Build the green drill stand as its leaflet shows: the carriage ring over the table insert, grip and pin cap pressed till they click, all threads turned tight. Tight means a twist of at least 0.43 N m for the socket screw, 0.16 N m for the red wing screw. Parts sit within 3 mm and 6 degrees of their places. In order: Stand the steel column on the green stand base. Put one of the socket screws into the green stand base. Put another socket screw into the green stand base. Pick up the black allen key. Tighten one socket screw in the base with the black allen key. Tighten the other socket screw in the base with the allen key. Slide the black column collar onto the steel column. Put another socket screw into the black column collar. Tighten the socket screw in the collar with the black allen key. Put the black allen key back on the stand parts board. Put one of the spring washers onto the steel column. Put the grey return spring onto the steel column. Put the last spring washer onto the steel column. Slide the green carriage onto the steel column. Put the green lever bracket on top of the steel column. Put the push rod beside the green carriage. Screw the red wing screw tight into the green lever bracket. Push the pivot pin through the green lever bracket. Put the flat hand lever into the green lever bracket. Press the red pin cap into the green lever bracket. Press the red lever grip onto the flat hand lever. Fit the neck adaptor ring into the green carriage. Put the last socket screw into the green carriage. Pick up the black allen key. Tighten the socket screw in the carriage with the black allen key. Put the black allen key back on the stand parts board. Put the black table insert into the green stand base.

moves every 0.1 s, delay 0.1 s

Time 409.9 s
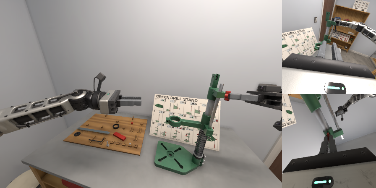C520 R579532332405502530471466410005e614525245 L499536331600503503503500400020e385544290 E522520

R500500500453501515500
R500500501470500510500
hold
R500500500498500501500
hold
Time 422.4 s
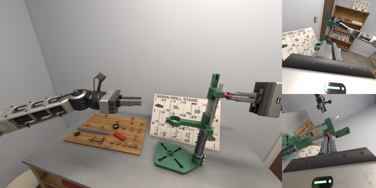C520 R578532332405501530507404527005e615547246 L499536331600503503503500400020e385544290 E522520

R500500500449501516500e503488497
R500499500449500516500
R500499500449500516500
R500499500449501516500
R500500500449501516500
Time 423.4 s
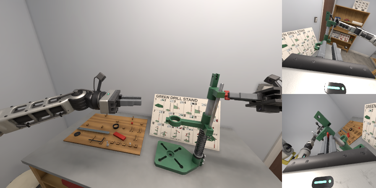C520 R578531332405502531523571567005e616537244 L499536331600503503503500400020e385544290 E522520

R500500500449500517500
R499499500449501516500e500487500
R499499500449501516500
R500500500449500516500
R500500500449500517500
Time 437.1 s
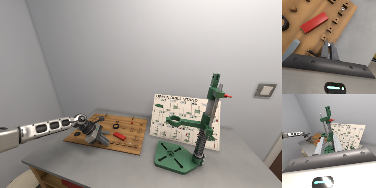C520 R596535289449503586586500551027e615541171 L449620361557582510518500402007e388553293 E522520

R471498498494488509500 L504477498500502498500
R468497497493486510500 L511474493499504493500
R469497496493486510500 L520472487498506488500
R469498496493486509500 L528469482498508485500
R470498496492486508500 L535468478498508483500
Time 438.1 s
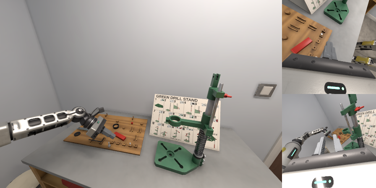C520 R574533287422502563561529574027e620540181 L463599351576565499505494400000e386549291 E522520

hold
hold
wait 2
L488505505501498505522
L476510510501496509500
L470512512501495511500
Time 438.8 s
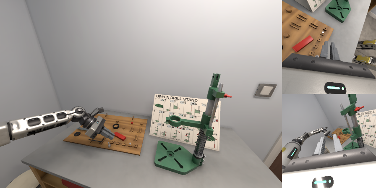C520 R574534287422502563561529574027e620540181 L460600353573568501507495400022e385549290 E522520

L470513511502495512500
L476515510502494512500
L484515509501495510500
L492511505501497506500
L496505502
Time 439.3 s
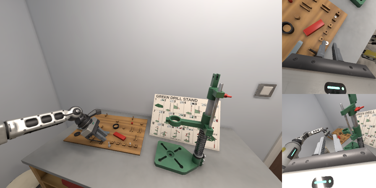C520 R574533287423502563561529574027e620540181 L448608358558581509517499401022e385547290 E522520

L498502500500499501500
L499501501500500501500
L500500500
hold
hold
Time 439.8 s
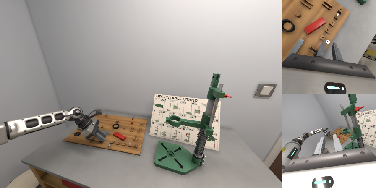C520 R574534287423502563561529574027e620540180 L447609358556582510517500402022e385548290 E522520

hold
L505510501
L509519501500499500500
L510521501
L507516502
L506513501
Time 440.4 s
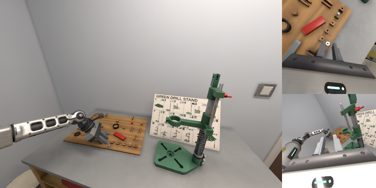C520 R574533287423502563561529574027e620540180 L450616359556582510518500402022e387552292 E522520

L505512501
L503507500
L501502500501500500500
L500500500
hold
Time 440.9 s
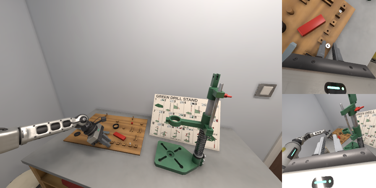C520 R574533287423502563561529574027e620540181 L452619359557582511518501402022e388553293 E522520

L500500500500500500478
hold
hold
hold
R498500500499499501500 L499498500
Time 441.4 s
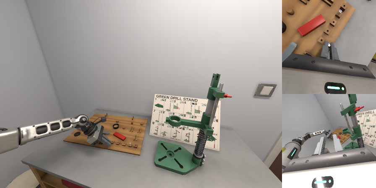C520 R574533287423502563561529574027e620540181 L452620359556582511518501402007e388553293 E522520

R489499499497495503500 L499490500
R479499499494490505500 L501480500500500499500
R475499499492488506500 L507475496499503495500
R475499499492487506500 L514474491498506490500
R476499500492488505500 L523471485498507486500
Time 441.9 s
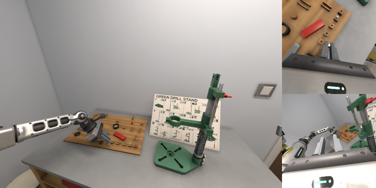C520 R567533287415501553549539578027e622539186 L453613358559580510517500401007e387551292 E522520

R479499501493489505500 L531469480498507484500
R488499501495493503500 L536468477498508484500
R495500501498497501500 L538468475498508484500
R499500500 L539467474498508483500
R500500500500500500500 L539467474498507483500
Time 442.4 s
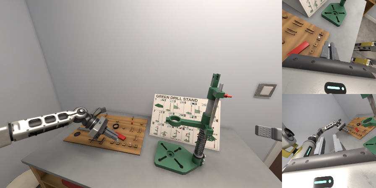C520 R558533287408500539534550580027e624539196 L471594346581559496500493400007e386550290 E522520

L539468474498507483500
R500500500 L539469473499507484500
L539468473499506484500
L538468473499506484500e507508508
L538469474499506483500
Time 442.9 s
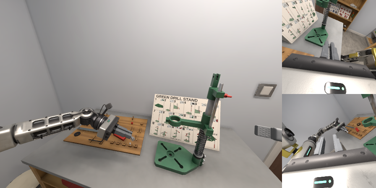C520 R558533287408500539534550580027e624539196 L493577332594532484486493401007e388553293 E522520

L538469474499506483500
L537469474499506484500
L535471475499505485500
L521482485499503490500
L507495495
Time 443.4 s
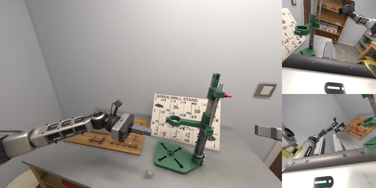C520 R558533287408500539534550580027e624539195 L512561318596504473473497404000e395563299 E522520

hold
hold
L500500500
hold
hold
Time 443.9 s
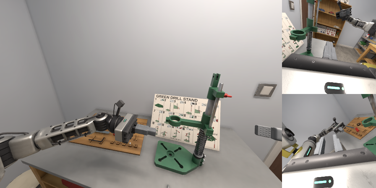C520 R558533287408500539534550580027e624539195 L512560318596502473473497404000e396563299 E522520

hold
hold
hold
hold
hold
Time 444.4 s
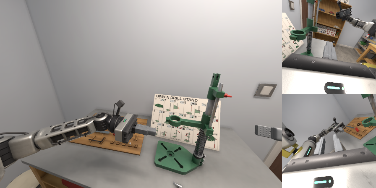C520 R558533287408500539534550580027e624539195 L512560318596502473473497404000e396563299 E522520

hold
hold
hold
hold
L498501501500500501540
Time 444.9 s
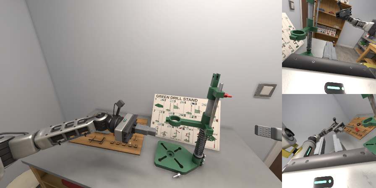C520 R558533287408500539534550580027e624539195 L512560318596502473473497404000e396563299 E522520

L486508509502500506540
L472516517503499512540
L463521522504499516540
L460522523504499517539
L460523524504499518500
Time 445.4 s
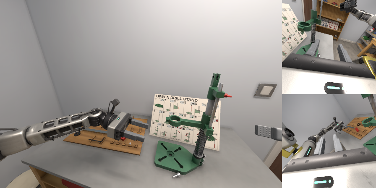C520 R558533287408500539534550580027e624539196 L500567325594521475475497403085e390555295 E522520

L460523524504499518500
L459522524505499517500
L459522524505499517500
L459522524504499518500
L459522525504499518500
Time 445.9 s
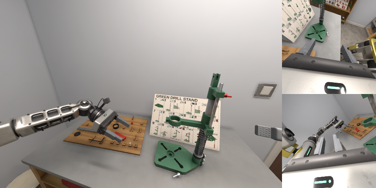C520 R558533287408500539534550580027e624539196 L480578337585549479478497403085e387550293 E522520

L459522525505498517500
L459521524505498517500
L458521524504499518500
L459520524504499518500
L463519521504499515500
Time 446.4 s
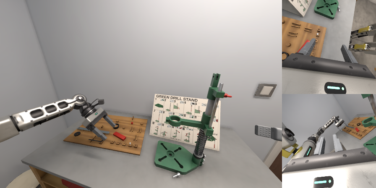C520 R558533287408500539534550580027e624539196 L457590350565575487481499402085e388549294 E522520

L469515518504499512500
L482509511502499508500
L493504505501500504500
hold
hold
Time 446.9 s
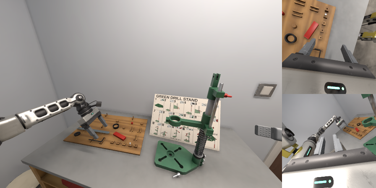C520 R558533287408500539534550580027e624539195 L444596358550586491483500401085e389550296 E522520

L500500500
hold
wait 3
R512501501504506498540 L517509500502498501460
R524502502508512495540 L535518498504496503460
R530502501510514494540 L544520492505494503460
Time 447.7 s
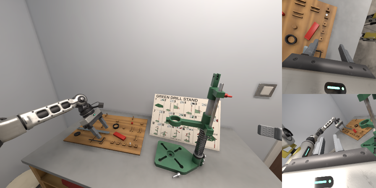C520 R561533287410501544540546580044e624539194 L449599358549587494485502401052e390551296 E522520

R530502502510514493510 L545517486505493503472e503503503
R529502502509514493500 L544513479506492503500
R529502502508514492500 L543509474507492504500
R530502502508514492500 L541506470506491504500
R530502502508514492500 L539503468505490504500
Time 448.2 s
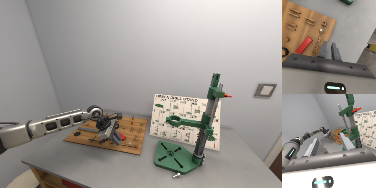C520 R579534289427502568567523571069e619540179 L475607346541590512499513401017e392554299 E522520

R530502502508514491500 L537502466504490505500
R530502501507514490500 L537500466504490506500
R529502501506513491500 L538500467502490506500
R526502501505512492500 L540500469499490506500
R517502501503508494500 L543502474496492507500
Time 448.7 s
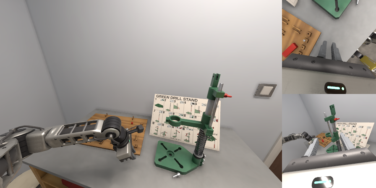C520 R594535289446503584584503554069e615539171 L495607328528593522515519403017e408565309 E522520

R507501501 L546504480495493508500
R502500501501501500500 L549507486494494508500
R501500500 L550508490492495508500
L550509493491497509500
L549511494491498509500
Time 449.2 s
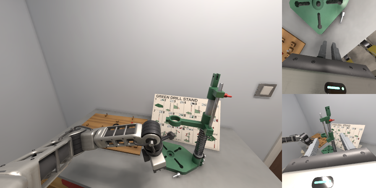C520 R596535289449503586586500551069e615539171 L519610321513598514523511403017e437572318 E522520

L542512496491498508500
L532511498491498507500
L520506500494499504500
L509503500
L502501500
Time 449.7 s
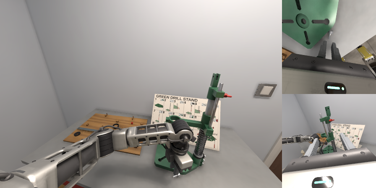C520 R596535289449503586586500551069e615539170 L536615319500600500525500403017e464571317 E522520

L500501501500500500500
hold
L501500500
hold
hold
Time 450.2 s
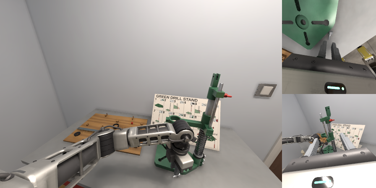C520 R596535289449503586586500551069e615539170 L536615319500600500525500403017e465571317 E522520

L500511500
L500521500500501500500
L499523500
L500518501
L500515500
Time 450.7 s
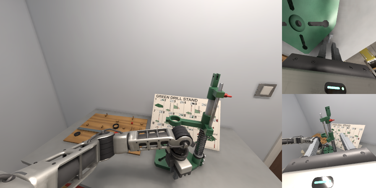C520 R596535289449503586586500551069e615539170 L536623320500600500524500403017e465574316 E522520

L500512499
L500507500
hold
hold
L500500500
R500500500500500499460 L500500500500500500483
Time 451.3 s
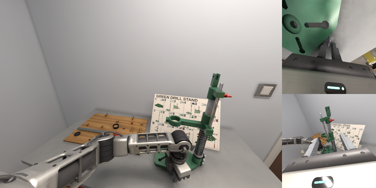C520 R596535289449503586586500551069e615539170 L536627320500600500524500403017e464576315 E522520

R500500500500500499460
R500500500500500500462
hold
R498502500499499501500 L500498500
R487511500495495502500 L500489500
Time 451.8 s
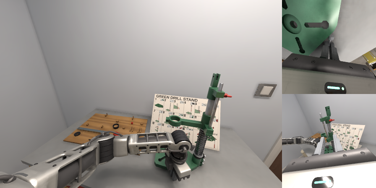C520 R596535289449504586586500551027e615539171 L536627319500600500524500403007e464575315 E522520

R475522499491490503500 L500480500
R470529498488488503500 L498478498
R469530497487488503500 L494480492501500500500
R469530497487487503500 L486483482503500500500
R469530496487487503500 L478484471505500500500e483490508
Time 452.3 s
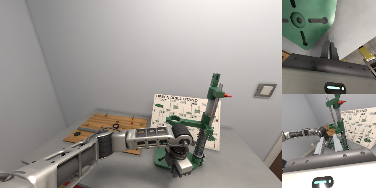C520 R583548288433515573575515565027e617539175 L534617317500600502524502403007e463573317 E522520

R470530497487488502500 L474482464508499500500e484476513
R470529497487489501500 L475476464511499501500e493464515
R470528497486489501500 L486467471514500502500e514454512
R471526498486489501500 L500458481517502503500e531442508
R473523500486489501500 L511453488517505503500e537432502
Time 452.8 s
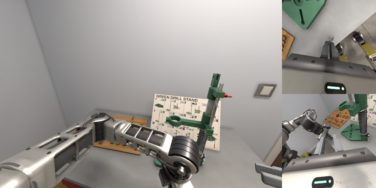C520 R565565287418529549557537574027e623542189 L525601300499597526524525406007e464552324 E522520

R476518502487491500500 L516453491515509502500e534430494
R484510502492494500500 L521459494509513501500e523439490
R494504501497498500500 L524466496502517499500e512459490
L525475496497518498500e502481496
L524483496495518496500
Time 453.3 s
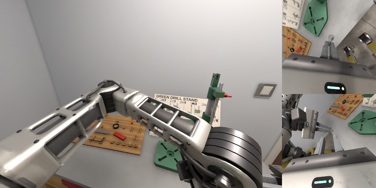C520 R558570287414534537550547573027e625543198 L535582297506592538503538408007e474527320 E522520

L521489495493517496500
L517491494492517495500
L513493493492516495500
L509494494493514495500
L505497496496509497500
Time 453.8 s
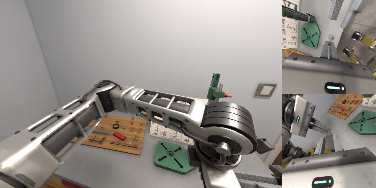C520 R558570287414534537550547573027e625543198 L544576294523595521476527407007e472528321 E522520

L501499498498504499500
hold
hold
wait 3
R491503503499499500500
R482506506
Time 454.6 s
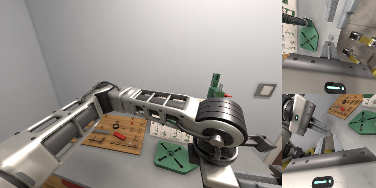C520 R558570287414534537550547573027e625543198 L545576293526595517471524407007e470529322 E522520

R481507507499499500500
R485505506e501500514
R491503503e501498507
hold
hold
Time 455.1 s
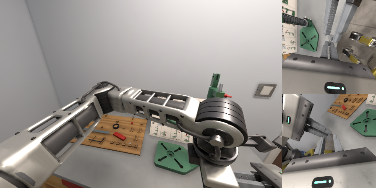C520 R550573290413535535549548573027e625544205 L545576293526595517471524407007e470529322 E522520

hold
R500500500500500500473
hold
hold
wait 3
L501500500500501499511
